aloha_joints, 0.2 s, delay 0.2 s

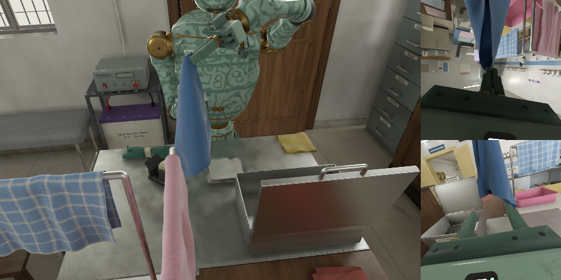R joints 12 -5 -26 134 -8 -59 28, 521 -90 262, 99 14 0, 14 -99 0, 64. L joints 135 9 -110 58 155 -39 159, 663 -73 522, 52 -75 -40, 85 49 19, 2. Torso joints 292. Base. Camera 1332 -43 769, -81 0 -59, 2 100 -3
[2.358, 0.164, -1.926, 1.005, 2.701, -0.682, 2.768, 0.02, 0.217, -0.086, -0.450, 2.340, -0.134, -1.027, 0.487, 0.58, 0.292, 0.000, 0.000, 0.000]

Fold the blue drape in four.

[2.358, 0.163, -1.926, 1.005, 2.701, -0.682, 2.768, 0.03, 0.217, -0.086, -0.450, 2.340, -0.133, -1.027, 0.487, 0.58, 0.292, 0.000, 0.000, 0.000]
